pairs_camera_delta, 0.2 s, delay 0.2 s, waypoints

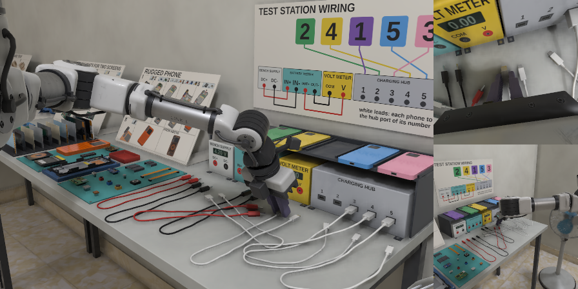R 143 145 919, 35 77 54, 68 19 -71, 15. Camera 407, -1 -96 -27

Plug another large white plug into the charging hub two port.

position x=+2 y=-12 z=-4 grip=-15
